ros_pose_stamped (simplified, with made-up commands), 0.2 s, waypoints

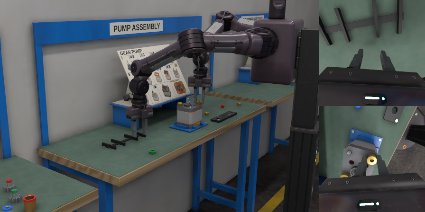R 390 43 979, 0 0 -100, -98 -19 0, 25. L 522 406 898, 0 0 -100, -42 -91 0, 43. Base. Camera -281 1793 1444, 44 -86 -26, -89 -46 1
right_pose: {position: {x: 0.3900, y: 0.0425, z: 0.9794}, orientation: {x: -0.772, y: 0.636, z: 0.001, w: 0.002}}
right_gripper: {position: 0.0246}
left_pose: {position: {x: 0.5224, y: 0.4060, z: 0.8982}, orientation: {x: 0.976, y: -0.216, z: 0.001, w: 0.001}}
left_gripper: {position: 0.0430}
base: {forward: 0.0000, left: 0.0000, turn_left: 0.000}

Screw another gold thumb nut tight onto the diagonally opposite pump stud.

right_pose: {position: {x: 0.3893, y: 0.0433, z: 0.9794}, orientation: {x: -0.393, y: 0.919, z: -0.001, w: 0.002}}
right_gripper: {position: 0.0004}
left_pose: {position: {x: 0.5223, y: 0.4056, z: 0.8975}, orientation: {x: 0.976, y: -0.220, z: 0.002, w: -0.001}}
base: {forward: 0.0000, left: 0.0004, turn_left: 0.000}
